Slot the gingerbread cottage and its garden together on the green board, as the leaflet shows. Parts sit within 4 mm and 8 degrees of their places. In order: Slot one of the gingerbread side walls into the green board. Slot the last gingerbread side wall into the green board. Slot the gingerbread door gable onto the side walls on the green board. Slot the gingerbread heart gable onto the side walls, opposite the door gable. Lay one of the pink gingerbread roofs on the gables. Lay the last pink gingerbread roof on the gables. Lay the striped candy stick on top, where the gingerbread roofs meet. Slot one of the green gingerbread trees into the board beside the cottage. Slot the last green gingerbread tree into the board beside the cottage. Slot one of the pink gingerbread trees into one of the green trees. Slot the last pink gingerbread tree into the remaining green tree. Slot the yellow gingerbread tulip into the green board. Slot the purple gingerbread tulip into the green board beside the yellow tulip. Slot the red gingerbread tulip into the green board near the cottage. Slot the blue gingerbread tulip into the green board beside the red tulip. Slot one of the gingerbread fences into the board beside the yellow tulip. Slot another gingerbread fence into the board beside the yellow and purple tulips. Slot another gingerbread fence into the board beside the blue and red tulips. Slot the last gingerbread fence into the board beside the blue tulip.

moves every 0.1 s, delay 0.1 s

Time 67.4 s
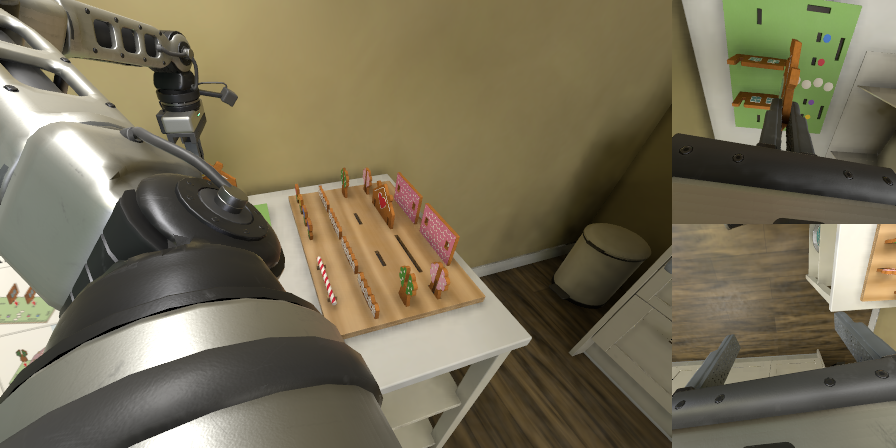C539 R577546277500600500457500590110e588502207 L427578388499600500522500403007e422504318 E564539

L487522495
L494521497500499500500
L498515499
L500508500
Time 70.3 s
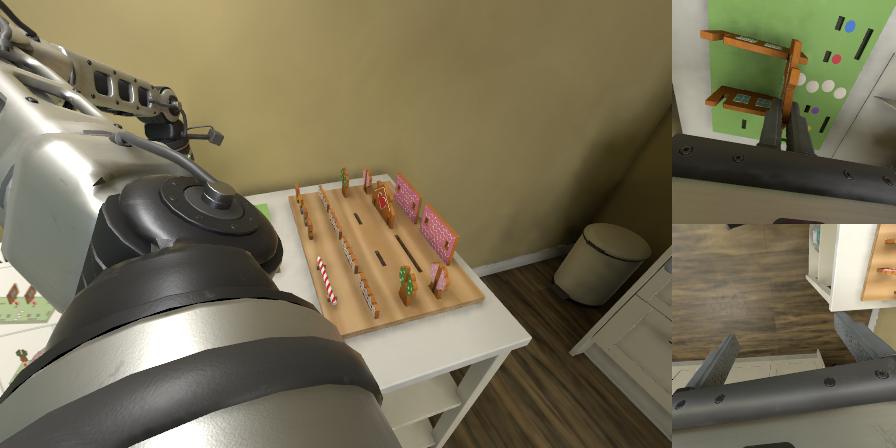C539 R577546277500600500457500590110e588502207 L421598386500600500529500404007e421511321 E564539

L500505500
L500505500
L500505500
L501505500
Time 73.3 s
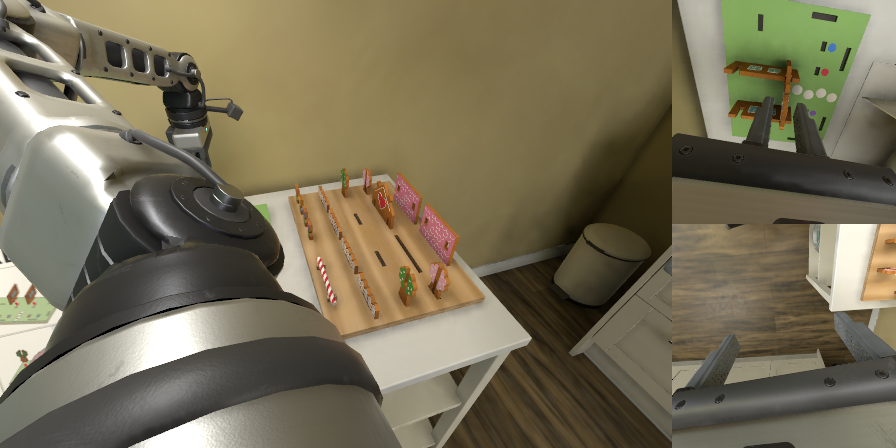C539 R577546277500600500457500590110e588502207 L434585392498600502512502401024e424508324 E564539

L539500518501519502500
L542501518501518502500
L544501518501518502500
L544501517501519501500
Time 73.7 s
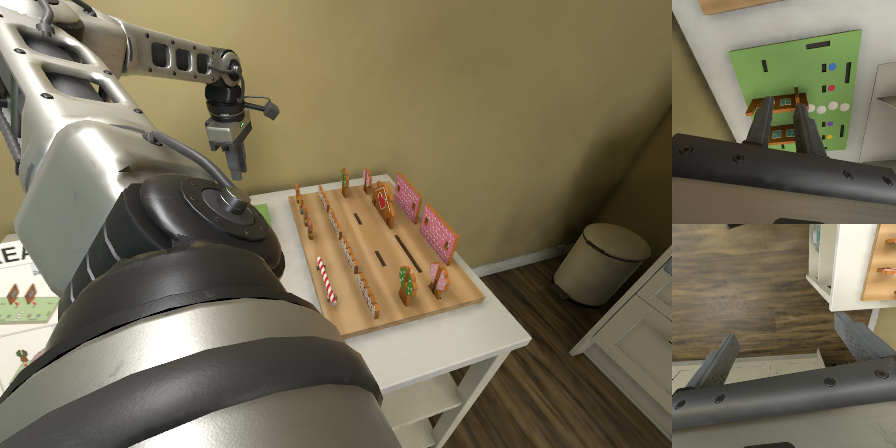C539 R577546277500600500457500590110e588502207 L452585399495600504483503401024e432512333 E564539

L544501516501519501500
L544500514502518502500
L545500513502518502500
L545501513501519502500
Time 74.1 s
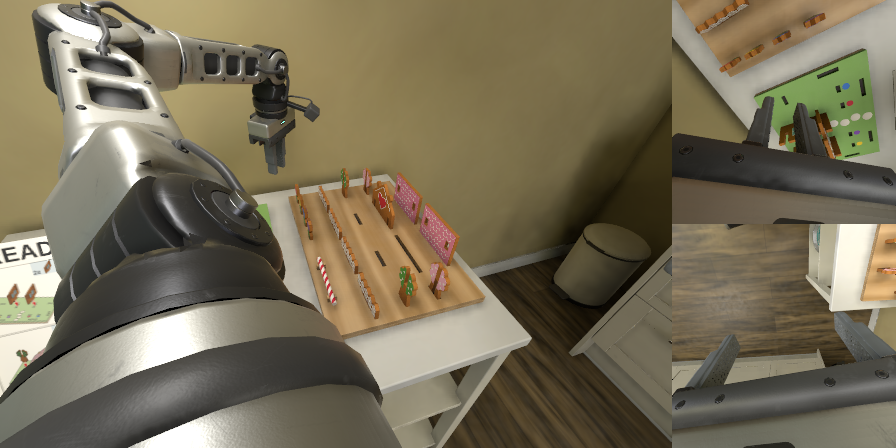C539 R577546277500600500457500590110e588502207 L472585406494600507456504410024e440520342 E564539

L545501512501518502500
L546501510502518502500
L547500509502519502500
L547500509501519502500
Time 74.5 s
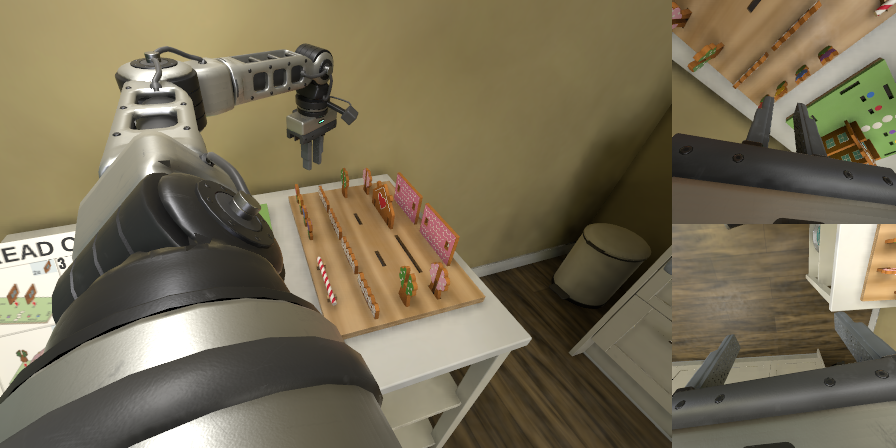C539 R577546277500600500457500590110e588502207 L492585411494599510432503427024e453535349 E564539

L547501508501518502500e541525509
L548501506502518502500
L544501505502519502500
L537503504502519502500
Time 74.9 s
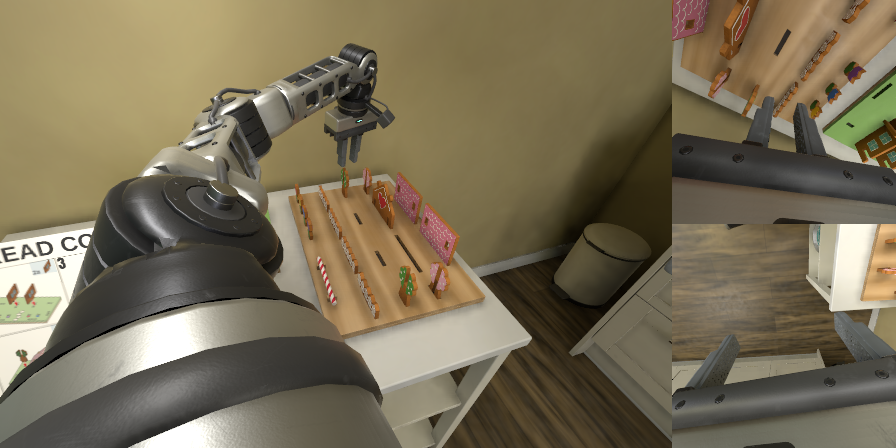C539 R577546277500600500457500590110e588502207 L513585414494599513414502449024e472544352 E564539

L531505504502517502500
L527508503501514502500
L525514502501510501500
L523522502
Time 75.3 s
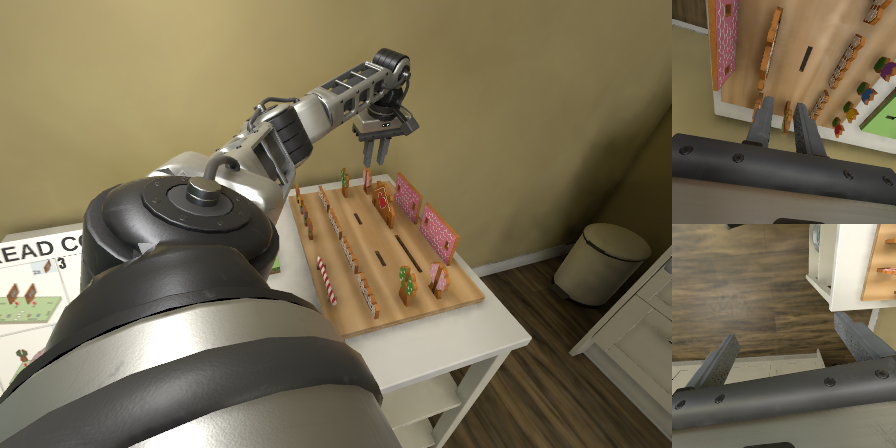C539 R577546277500600500457500590110e588502207 L526588415495599516404500471024e483546352 E564539

L517524502
L509520501
L502513500
hold
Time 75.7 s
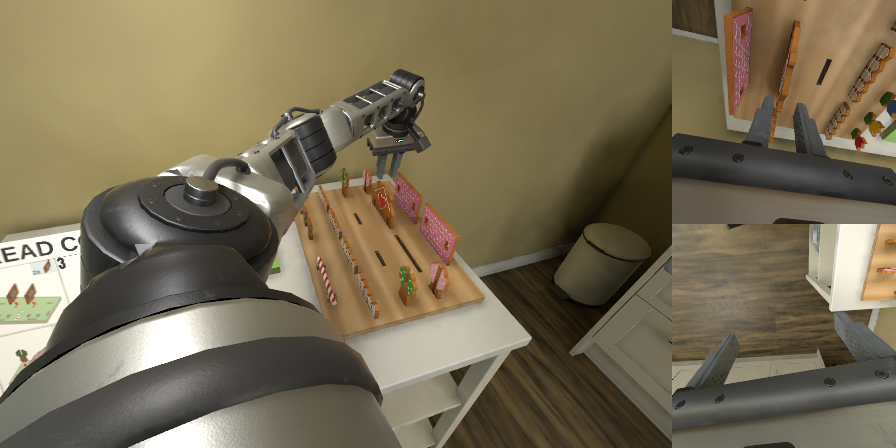C539 R576546277500600500457500590110e588502207 L532597415495598517404500473024e488548351 E564539

hold
hold
L501507500499500500500
L501515501
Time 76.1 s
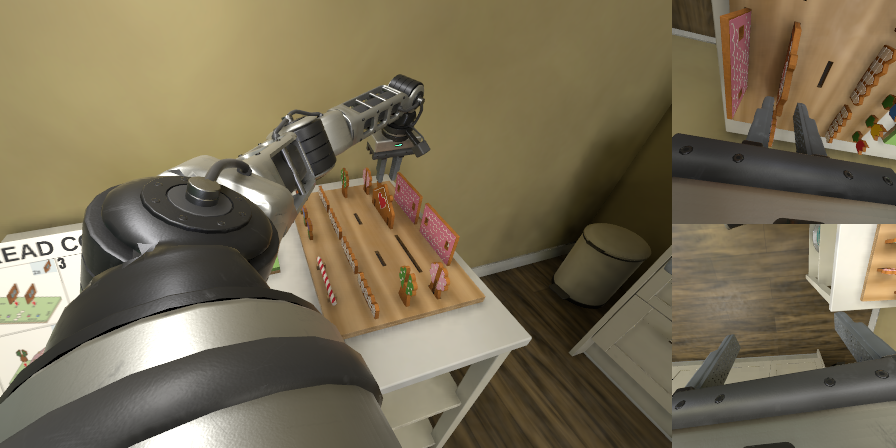C539 R577546277500600500457500590110e588502207 L532598416495598517404500472024e489549351 E564539

L501520501
L500521500
L500517500
L500511500
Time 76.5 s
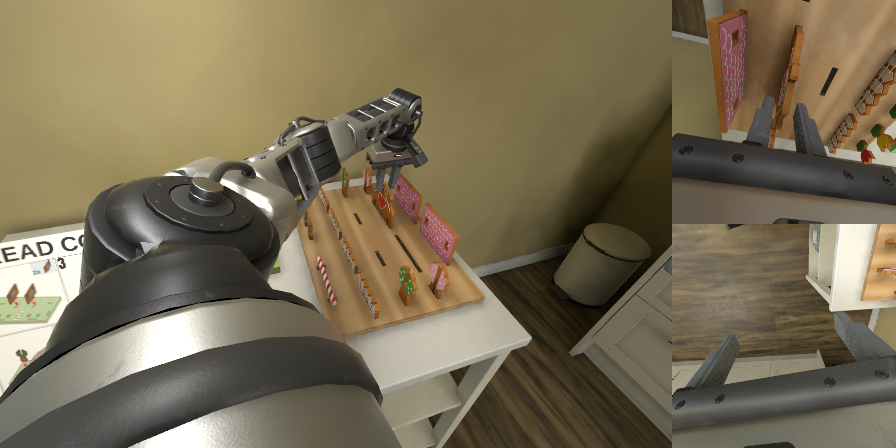C539 R577546277500600500457500590110e588502207 L533607416495599516404500472024e490551350 E564539

L500505500
hold
hold
L500500500500500500476
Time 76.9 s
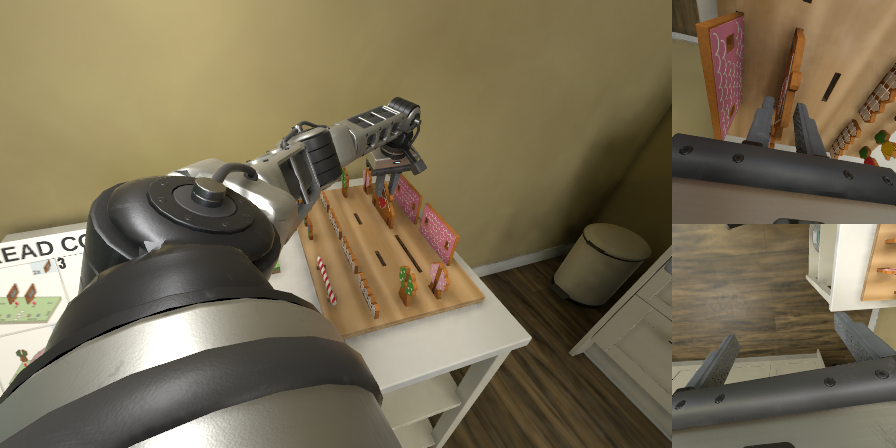C539 R577546277500600500457500590110e588502207 L533609416495599516404500472024e491552350 E564539

hold
hold
hold
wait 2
L500490500
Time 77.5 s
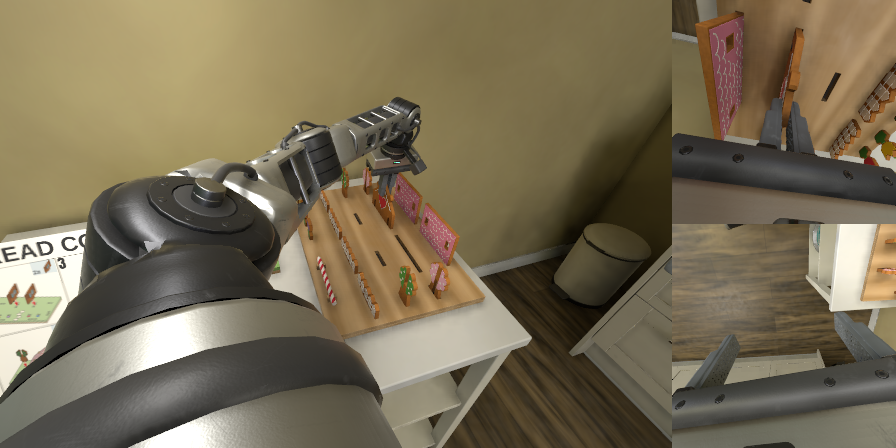C539 R577546277500600500457500590110e588502207 L533609416495599516404500473007e491552350 E564539

L498479500
L492467500
L484460499
L471462498
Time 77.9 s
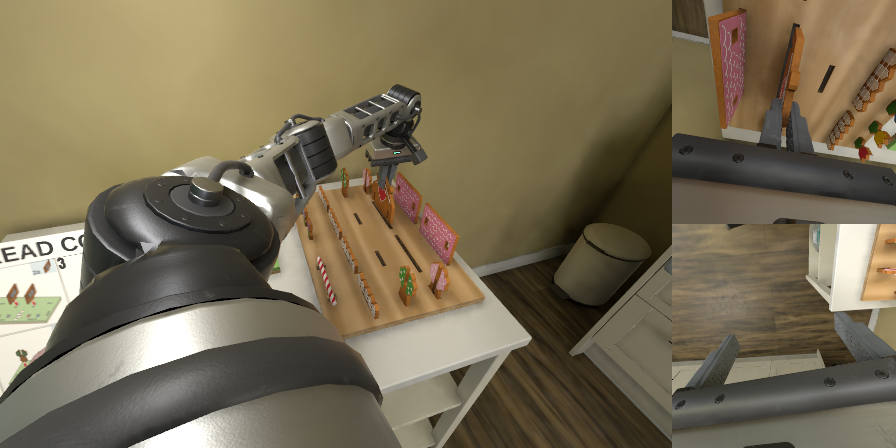C539 R577546277500600500457500590110e588502207 L530598416495598517404500473007e485547352 E564539

L463471498500497500500
L466483498499490500500
L475491498499484500500
L477494498500482500500
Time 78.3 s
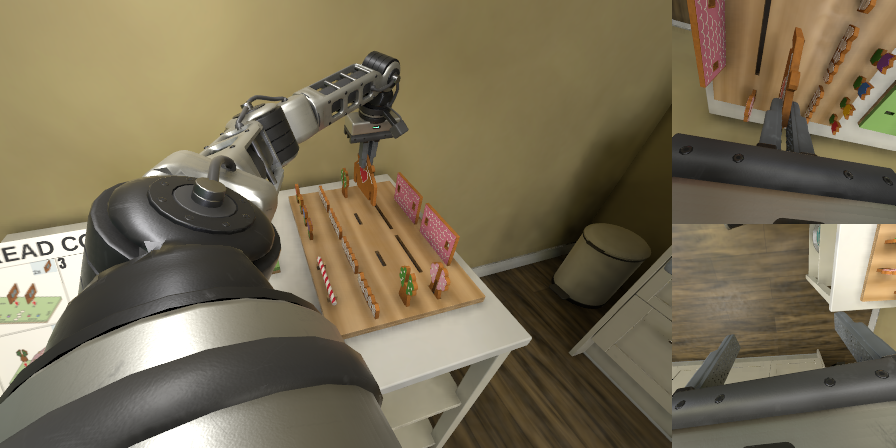C539 R577546277500600500457500590110e588502207 L516587415494599515407500463007e472544353 E564539

L472494498500481500500
L464495497500481500500
L459496497500481500500
L454496497500481500500
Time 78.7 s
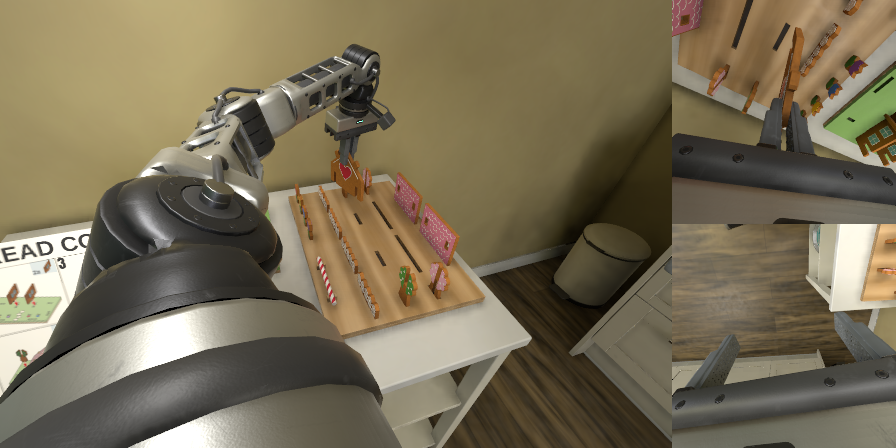C539 R577546277500600500457500590110e588502206 L503585414490599514422500438007e461540351 E564539

L451496497499481500500
L451496496499481500500
L451496496500481500500
L451496496500481500500
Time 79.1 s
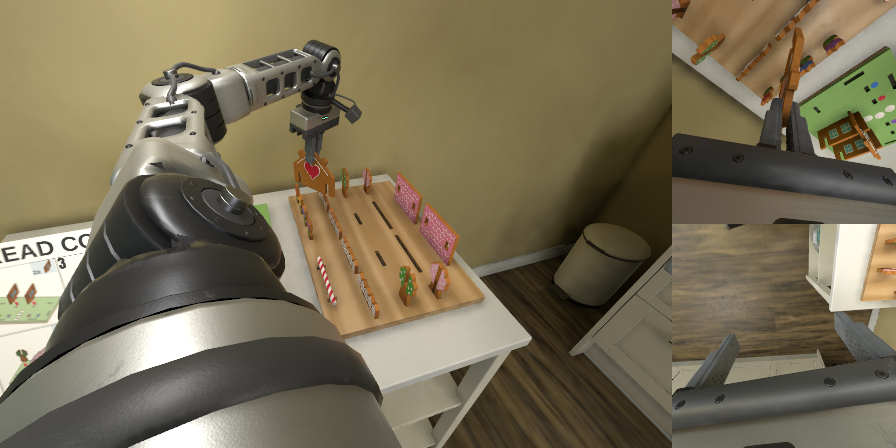C539 R577546277500600500457500590110e588502206 L481583412486599509443500418007e447529347 E564539

L451496496500481500500
L451496497500481500500
L451496496500482500500
L451496496500482500500
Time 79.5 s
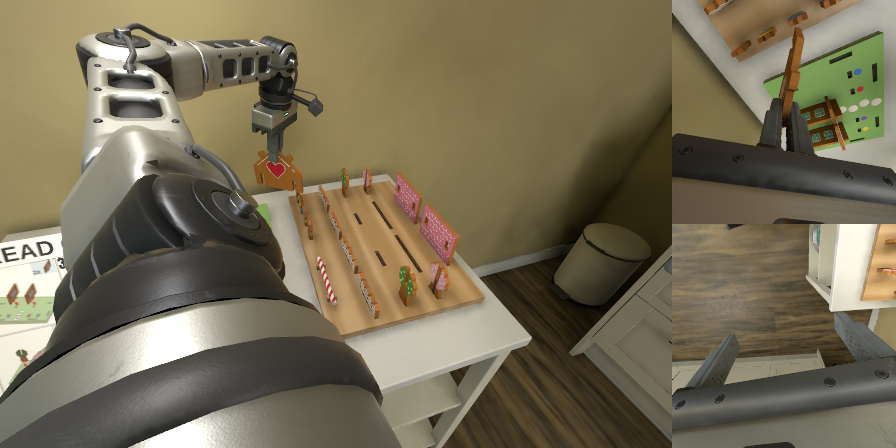C539 R577546277500600500457500590110e588502207 L459582411484599505469500405007e439520341 E564539

L451496496500481501500
L451496497500481501500
L452496496500481500500
L457496496500481500500
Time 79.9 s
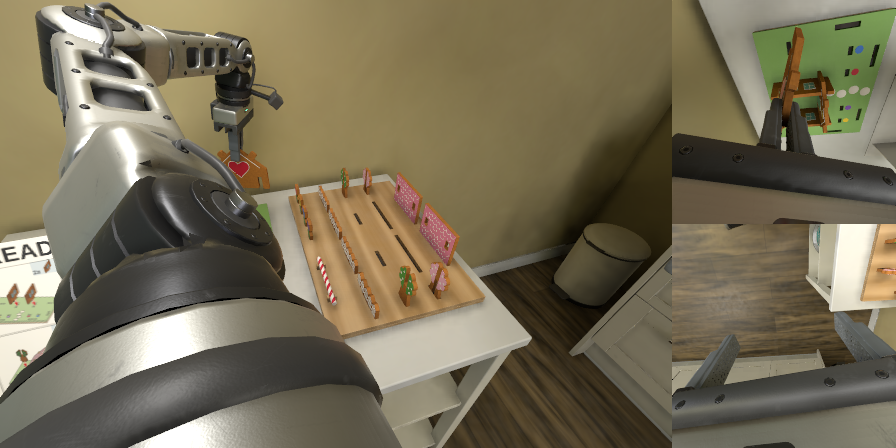C539 R577546277500600500457500590110e588502206 L438580409483599501498500400007e436516338 E564539

L464497497500481500500
L472500498500484501500
L478503498500487501500
L477510498500493500500
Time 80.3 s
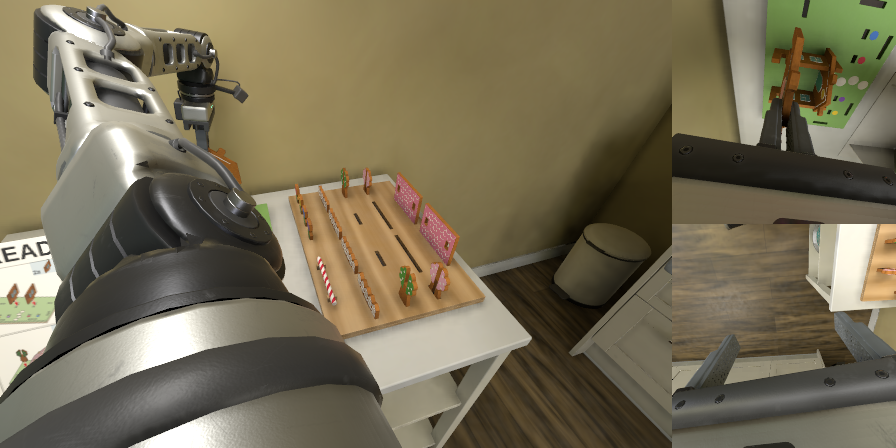C539 R577546277500600500457500590110e588502206 L423579408484599496524500403007e436518339 E564539

L476517499500498500500
L485518500
L495515500
L500509500
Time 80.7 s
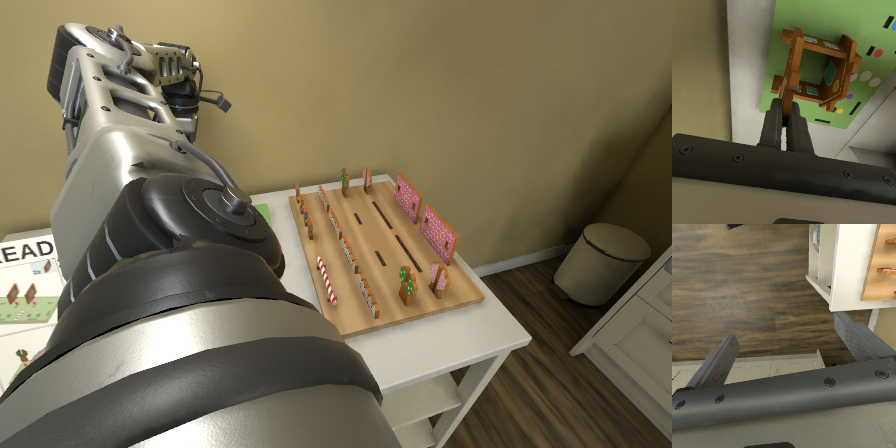C539 R577546277500600500457500590110e588502206 L415586408484599496528500404007e437522340 E564539

L500504500
L500502500
hold
hold
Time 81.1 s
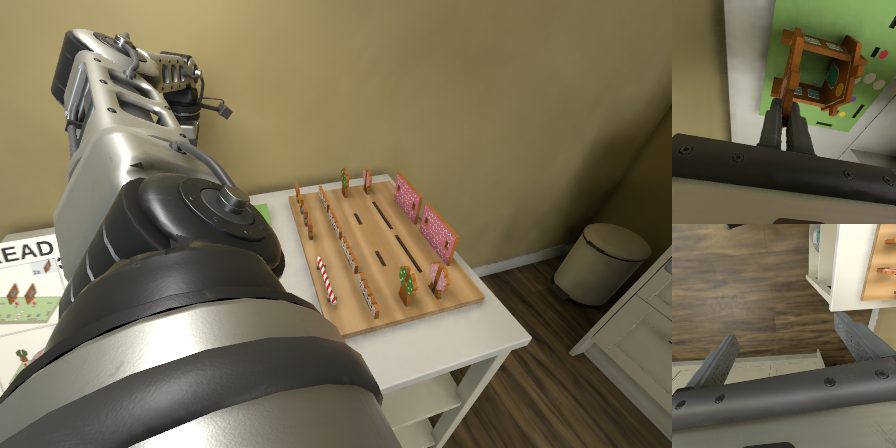C539 R577546277500600500457500590110e588502206 L415588408484599496528500404007e437522340 E564539

hold
L500500499
L499501499
L499502499
L500504499
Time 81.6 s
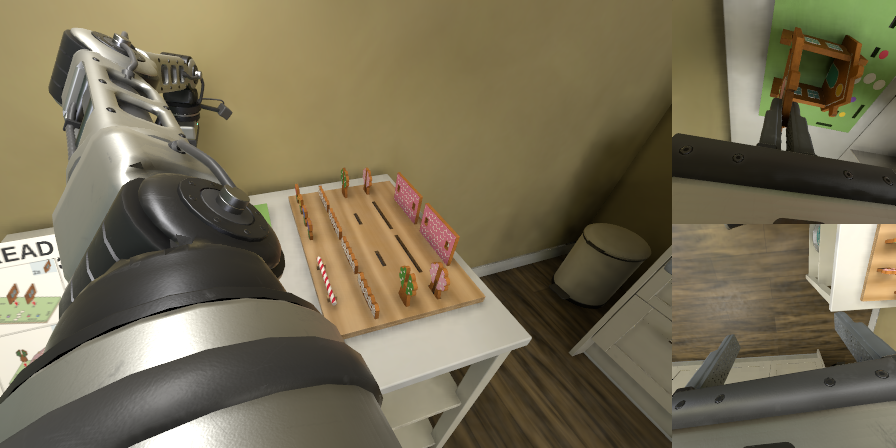C539 R577546277500600500457500590110e588502207 L415589407484599496528500404007e437522340 E564539

L500505500
L500505500
L500505500
L500505500
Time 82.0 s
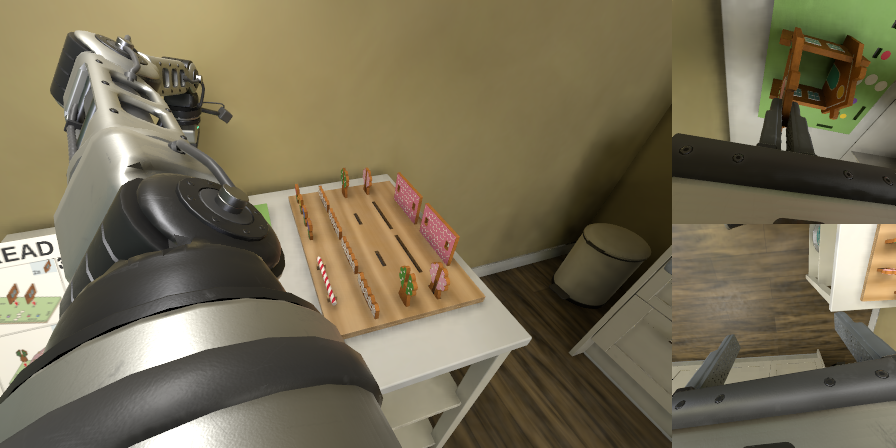C539 R577546277500600500457500590110e588502207 L415591407484599495528500404007e437523340 E564539

L501505500
L500505500
L500505500
L500505500
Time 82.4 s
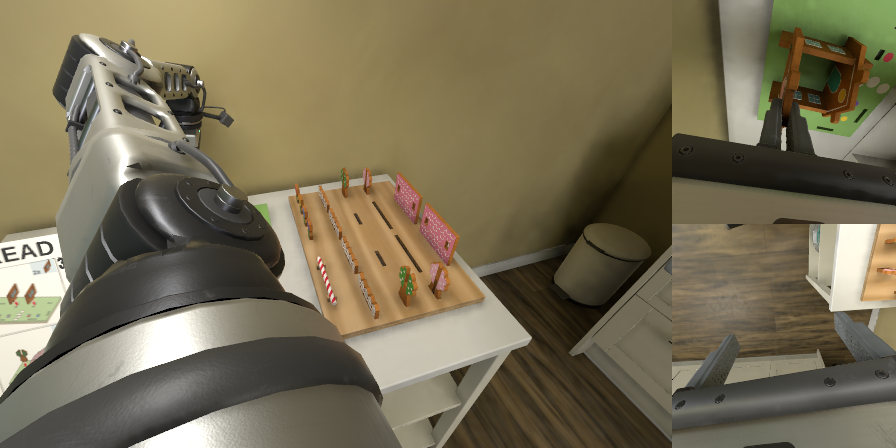C539 R577546277500600500457500590110e588502207 L415593407484599496528500404007e437524340 E564539

L500505500
L500505500
L500505500
L500505500
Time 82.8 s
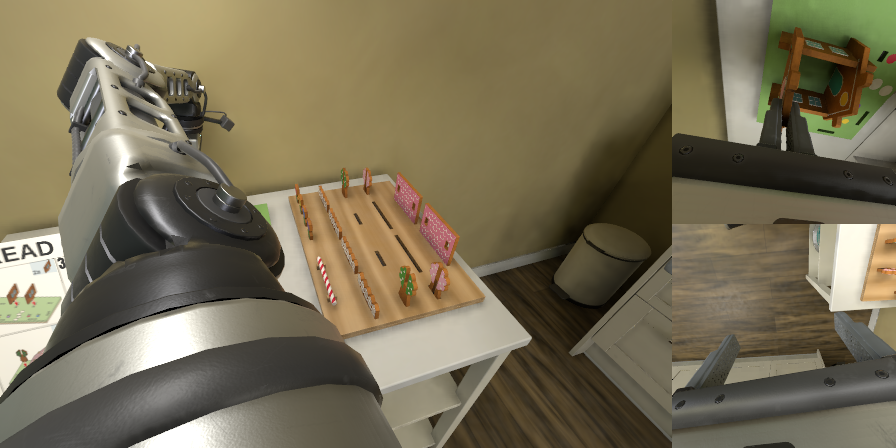C539 R577546277500600500457500590110e588502206 L415596407484599496528500404007e438525341 E564539

L500505500
L500505500
L500505500
L500505500
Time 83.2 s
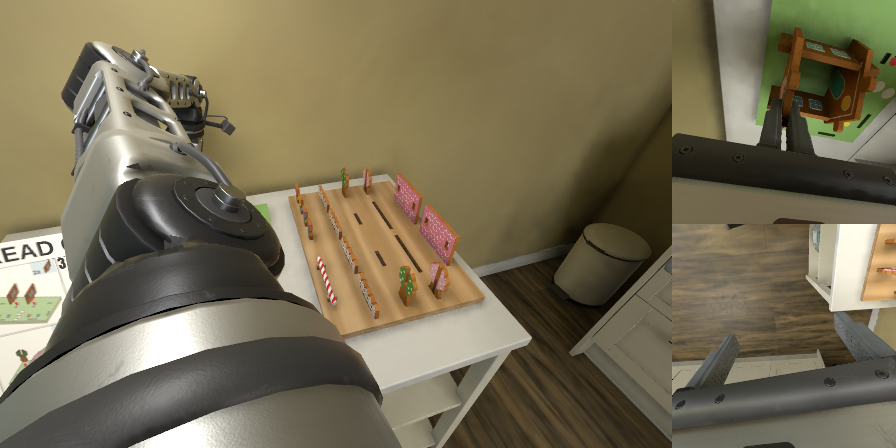C539 R577546277500600500457500590110e588502206 L415598407484599496528500404007e438526341 E564539

L500505500
L500505500
L500505500
L500505500
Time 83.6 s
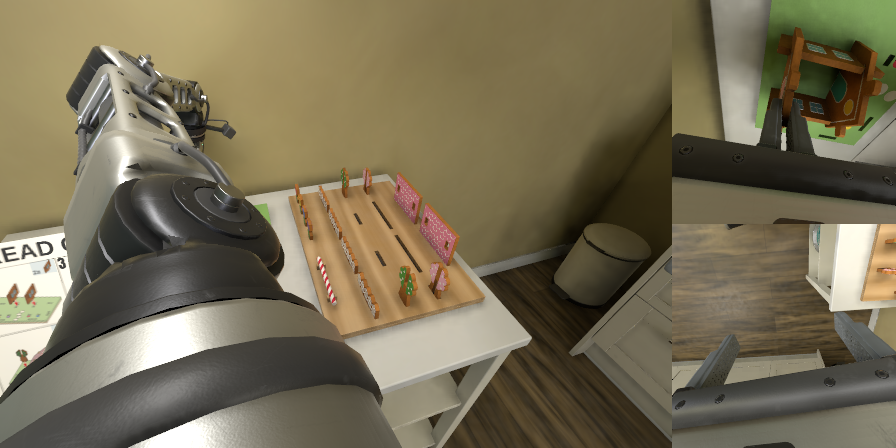C539 R577546277500600500457500590110e588502206 L415600407484599496528500404007e439527342 E564539

L500505500
L500505500
L500505500
L500505500
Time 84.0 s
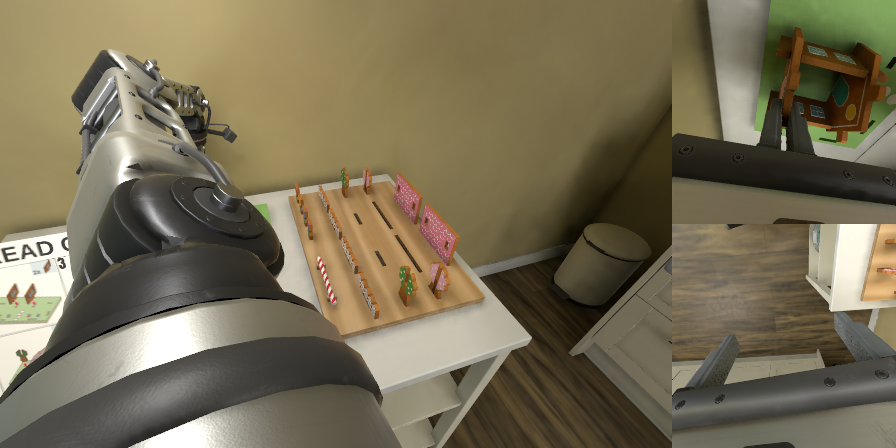C539 R577546277500600500457500590110e588502206 L415603407484599496528500404007e439528342 E564539

L500505500
L500505500
L501505500
L500505500
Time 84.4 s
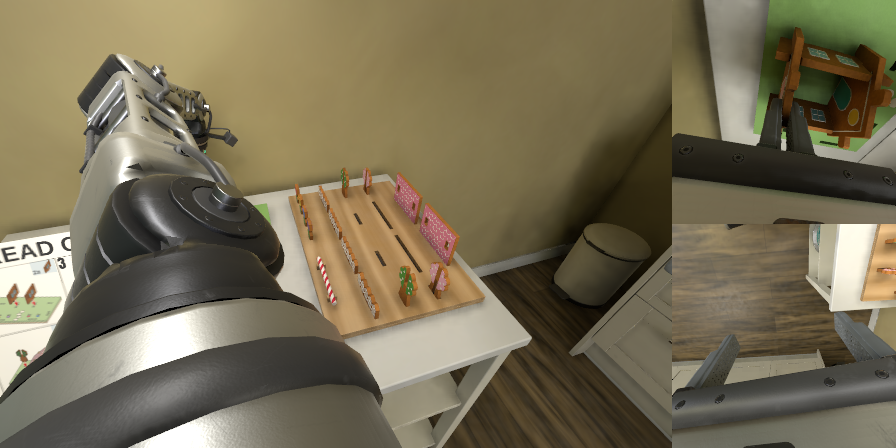C539 R577546277500600500457500590110e588502206 L415605407484599496528500404007e440529343 E564539

L500504500
hold
hold
L500500500
hold
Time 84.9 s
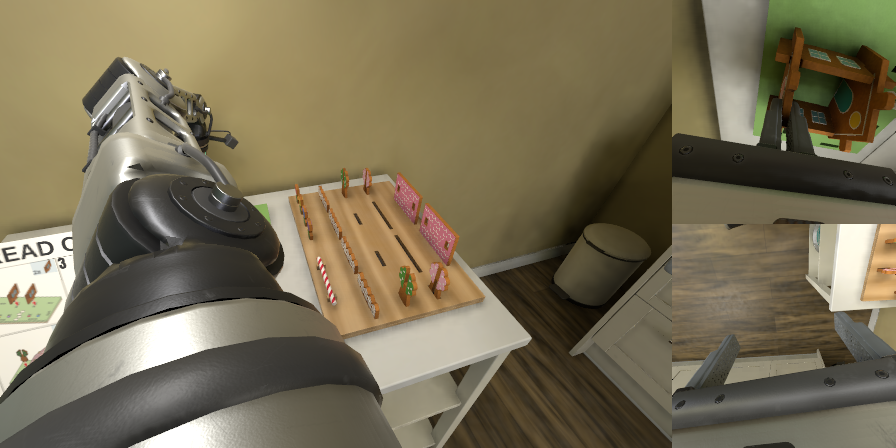C539 R577546277500600500457500590110e588502207 L415606407484599496528500404007e440530343 E564539

hold
hold
L500501500500500500517
hold
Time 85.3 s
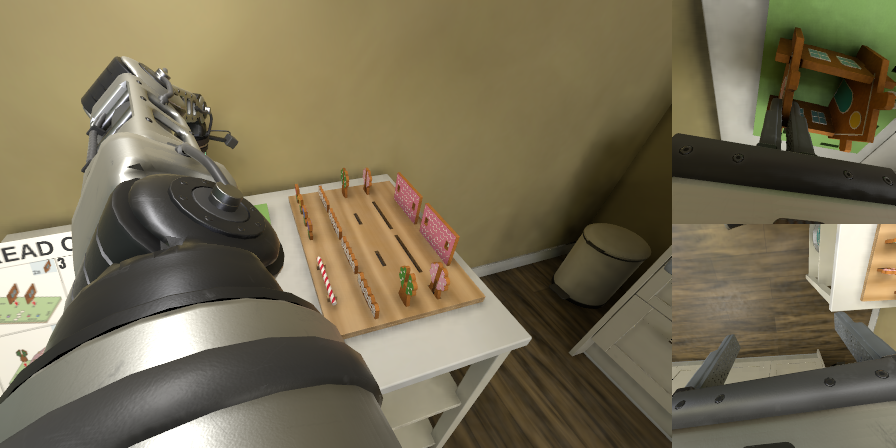C539 R577546277500600500457500590110e588502207 L415606407483599496528500404024e440530343 E564539

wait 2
L500499500
L500491500
L501480500
L505469499
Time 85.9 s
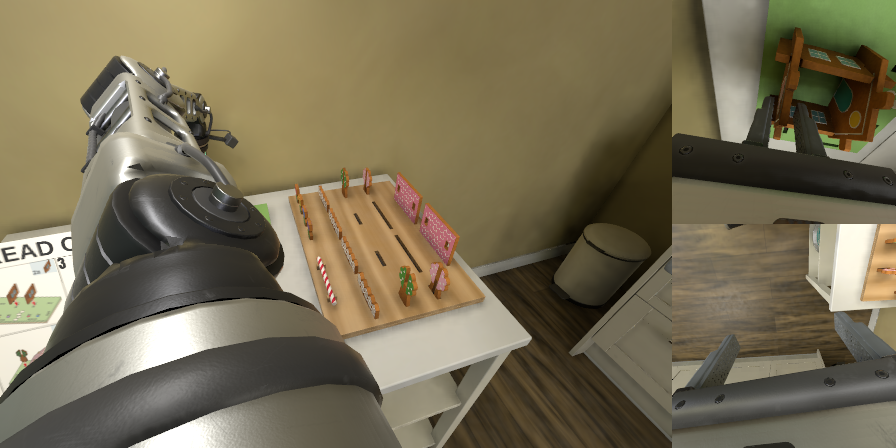C539 R577546277500600500457500590110e588502206 L415603407483599496528500404024e439527342 E564539

L510463498
L519470497499503499500
L529483495498507498500
L536493494498512496500
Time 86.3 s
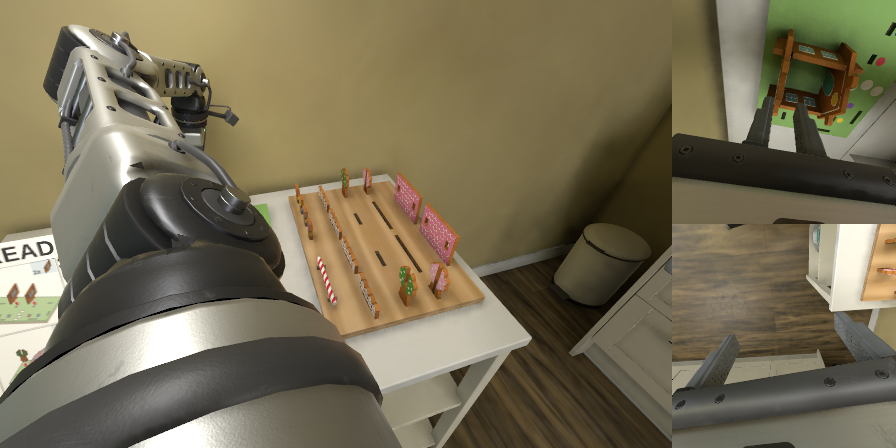C539 R577546277500600500457500590110e588502207 L421590406484599495525499403024e435519338 E564539

L540498494498516495500
L546500493498517495500
L552500491497517495500
L554500491497516495500
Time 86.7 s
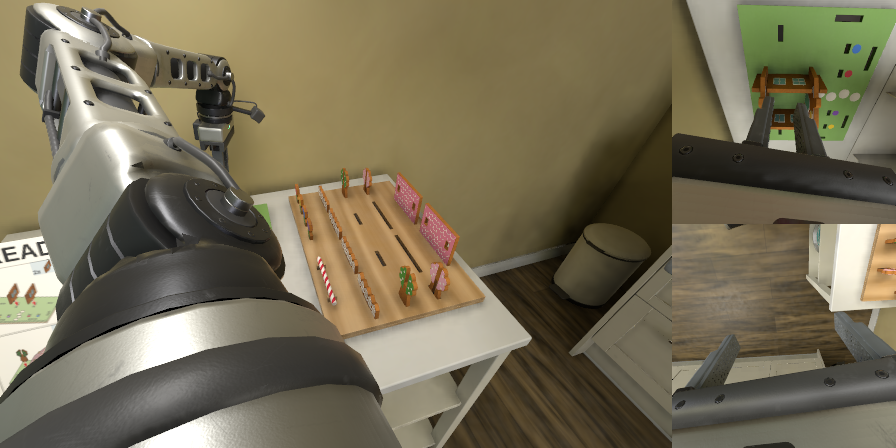C539 R577546277500600500457500590110e588502207 L440589403489599495501496400024e434516337 E564539

L555500491497516495500
L555500491497517495500e506510507
L555501490497517495500
L555500491498517495500
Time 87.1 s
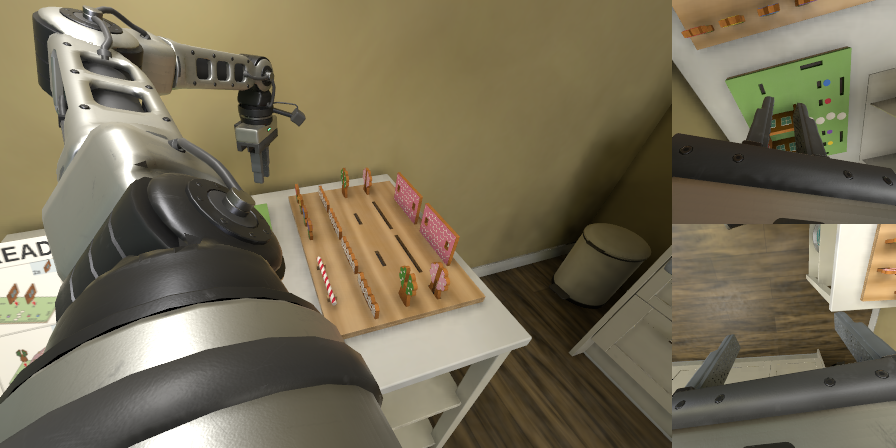C539 R577546277500600500457500590110e588502207 L465588399495600493475492403024e437519340 E564539

L555500491498517495500
L555500491497516495500
L555501491497516496500
L555500490498517495500
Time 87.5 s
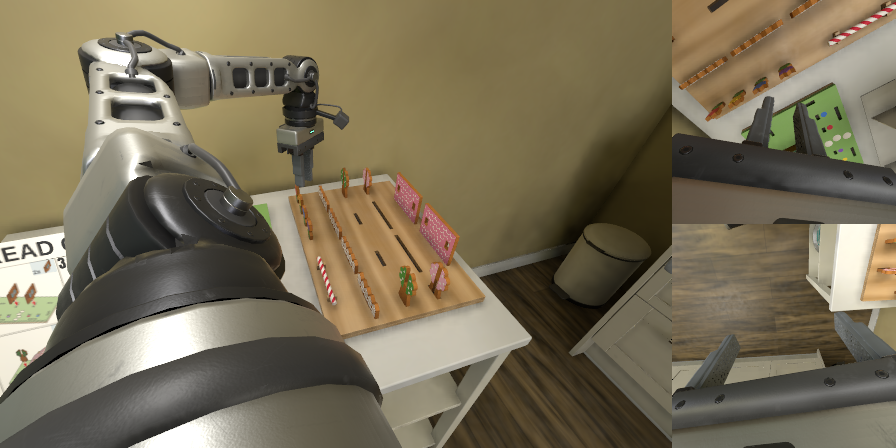C539 R577546277500600500457500590110e588501207 L489588395500599490451491413024e445528346 E564539

L555500490498517495500
L555500491497516495500
L555500491497516495500
L554500490498517495500
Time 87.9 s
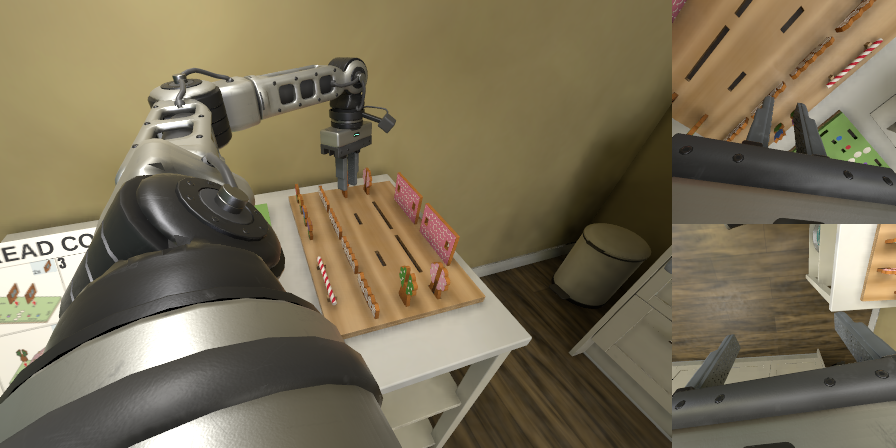C539 R577546277500600500457500590110e588501207 L513588390504599485430492429024e460540351 E564539

L554500490498517496500e544514506
L552500491498517496500e547511504
L548500492498517495500
L538502493497517495500
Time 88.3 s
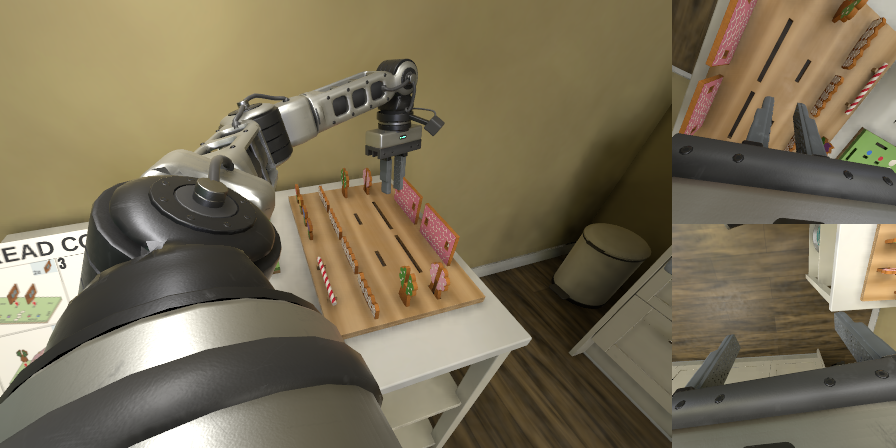C539 R577546277500600500457500590110e588502207 L537589386506598480414495450024e480546352 E564539

L529502495498517495500
L528505495498514496500
L531509494499508497500
L530517495500503499500
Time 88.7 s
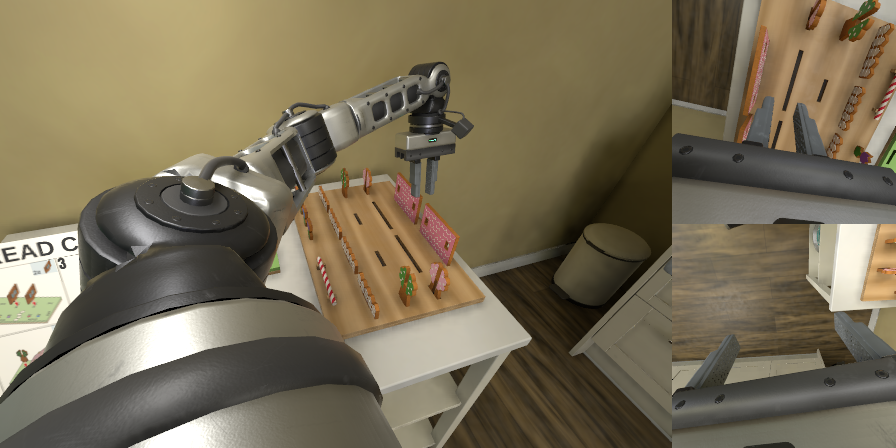C539 R577546277500600500457500590110e588502207 L551590383507597475404500471024e494547351 E564539

L526523496
L518522497
L508518499
L502510500
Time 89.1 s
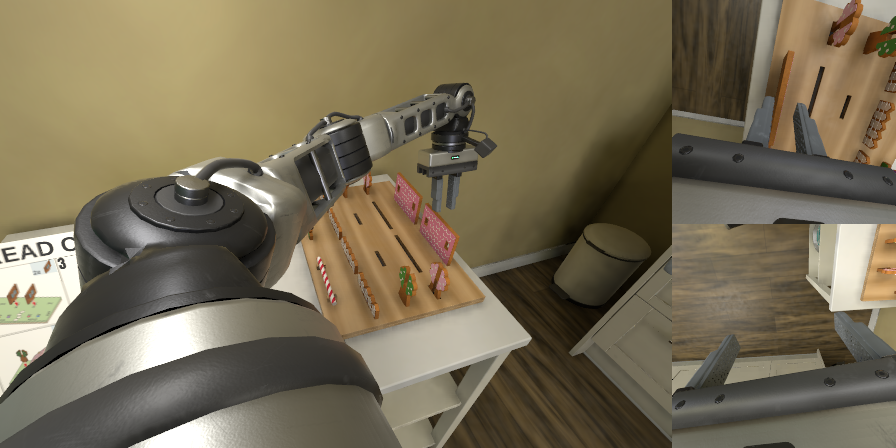C539 R576546277500600500457500590110e588502207 L560599382507597475404500472024e502549348 E564539

L500503500
hold
hold
L499507501500501500500
L499515501
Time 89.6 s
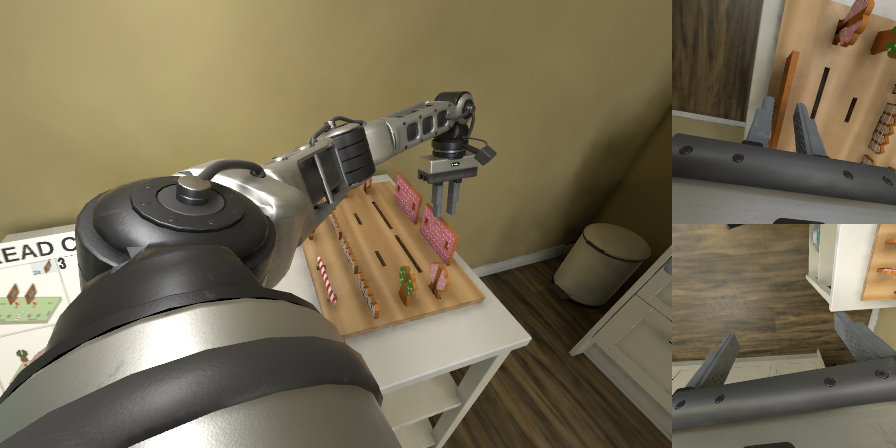C539 R577546277500600500457500590110e588502207 L561601382507597475404500472024e503550347 E564539

L500519500
L500519500
L500516500
L500511500
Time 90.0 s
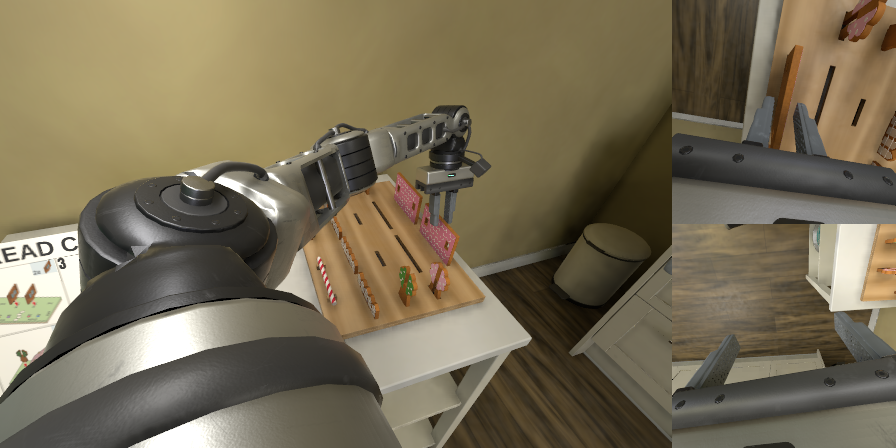C539 R577546277500600500457500590110e588502207 L560609382507597475404500473024e504552346 E564539

L500505500
hold
hold
L500500500500500499476
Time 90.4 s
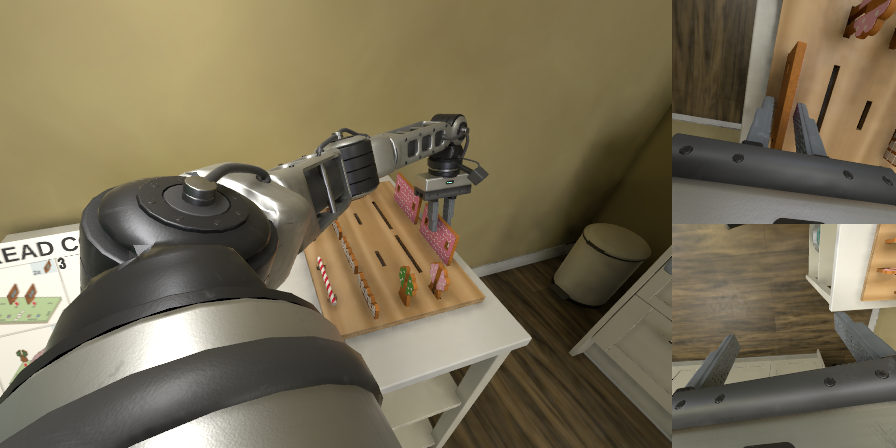C539 R577546277500600500457500590110e588502207 L560611382507597475404500473024e504553346 E564539

hold
hold
hold
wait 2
L500490500
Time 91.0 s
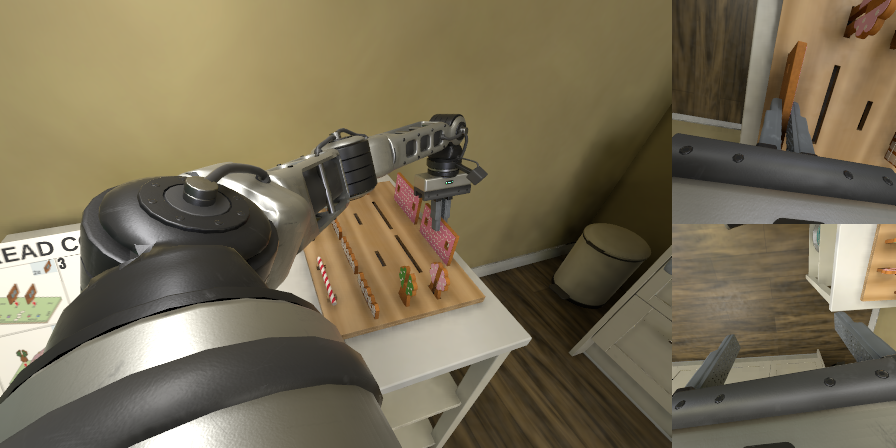C539 R577546277500600500457500590110e588502207 L560611382508597475404501473007e503553346 E564539

L499479501
L495471504500497500500
L490470508499494500500
L485477514499489499500
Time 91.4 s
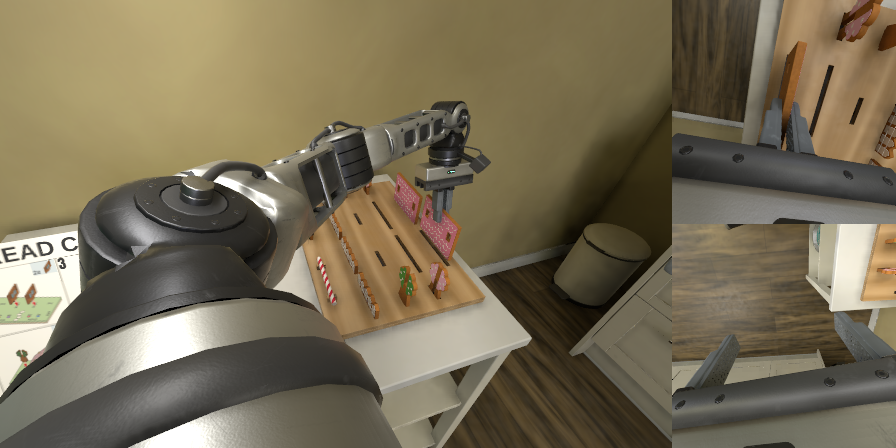C539 R577546277500600500457500590110e588502207 L559602383508597476405501470007e500549348 E564539

L480486517500483498500
L476490519500481498500
L474491520500481498500
L474491520499481498500
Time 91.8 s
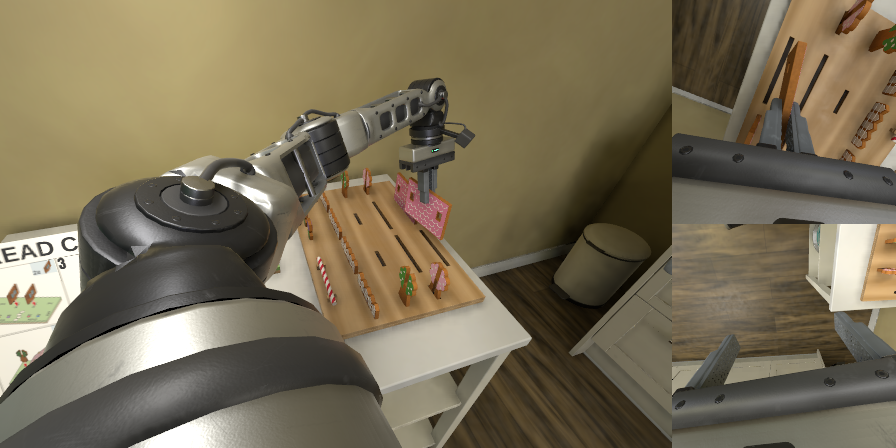C539 R577546277500600500457500590110e588502206 L550595391517596478415503448007e489548351 E564539

L474491519499481498500
L474491518499481498500
L473491516498481498500
L473492515497481498500
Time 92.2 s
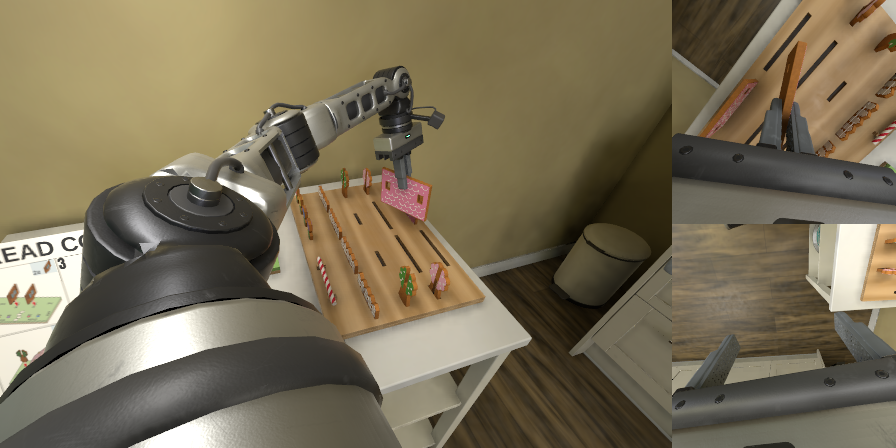C539 R577546277500600500457500590110e588502206 L538591399525595483434504425007e478546352 E564539

L473492514497482498500
L472492513497482497500
L471493512497481497500
L471493511497481497500
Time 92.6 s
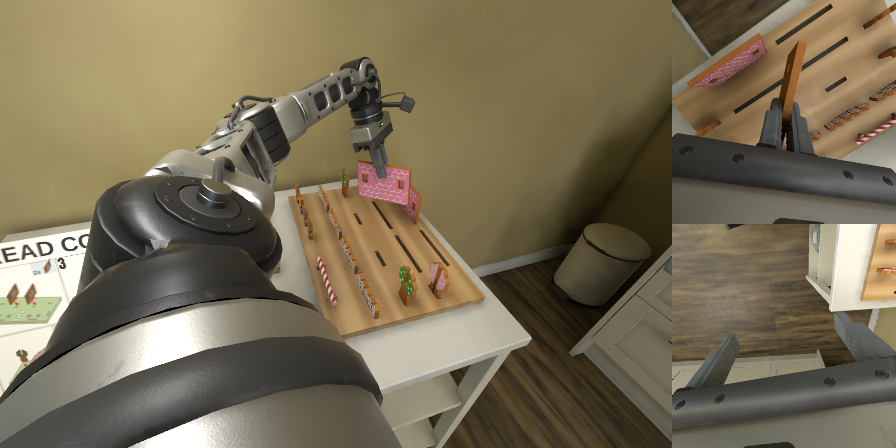C539 R577546277500600500457500590110e588502206 L526588405534593487458502409007e467543352 E564539

L472494510496482497500
L472494509495482497500
L471495508495482497500
L471495506496482497500
